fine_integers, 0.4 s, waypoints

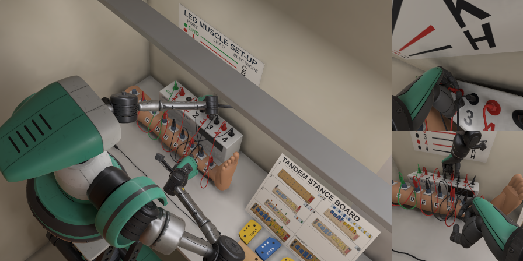R 372 -20 955, 13 50 -86, 99 -7 11, 11, tips 17 28 106, 17 66 107, 6 44 74, -10 40 66, -21 39 59. L 636 71 959, 0 2 -100, -71 -70 -1, 0, tips 19 -35 106, 18 -55 111, 6 -45 63, -10 -42 57, -22 -41 52. Base. Camera -264 -632 2420, 44 38 -81, 71 -70 6
37168,-1950,95454,-20097,-19233,-6612,1134,1719,2834,10637,1743,6580,10747,632,4357,7394,-1017,4019,6571,-2150,3942,5914,63596,7091,95894,-28846,12007,134,45,1942,-3461,10638,1831,-5542,11069,647,-4468,6330,-966,-4220,5723,-2190,-4120,5167,0,0,0

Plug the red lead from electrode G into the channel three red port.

37254,-1944,95447,-20100,-19232,-6606,1122,1723,2764,10629,1758,6597,10727,630,4375,7405,-1020,4023,6525,-2086,3963,5824,63605,7108,96054,-28847,12000,184,1435,1722,-2662,10676,1741,-6719,10724,645,-4414,7592,-961,-4003,6584,-2082,-3957,5725,-4,4,1
